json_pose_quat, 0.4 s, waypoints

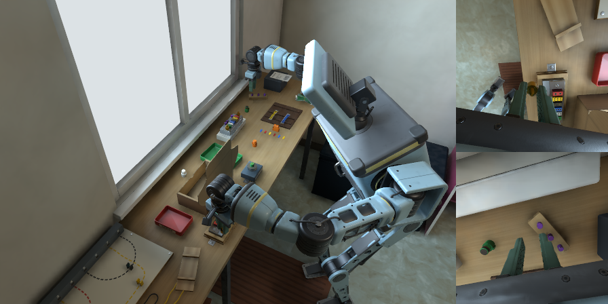R 244 -831 864, 1 0 -100, -66 -75 0, 25. L 618 107 915, -1 0 -100, 52 -86 -1, 18. Base. Camera 756 835 1941, -16 -73 -67, -97 22 -1
{"right": {"position": [0.244, -0.831, 0.864], "rotation": [0.000, 0.935, -0.354, 0.004], "gripper": 0.025}, "left": {"position": [0.618, 0.107, 0.915], "rotation": [0.002, -0.963, -0.269, 0.007], "gripper": 0.018}, "base": [0.000, 0.000, 0.000]}

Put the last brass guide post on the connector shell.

{"right": {"position": [0.234, -0.852, 0.832], "rotation": [0.003, 0.936, -0.352, 0.004]}, "left": {"position": [0.624, 0.065, 0.898], "rotation": [0.002, -0.918, -0.396, 0.007], "gripper": 0.000}}
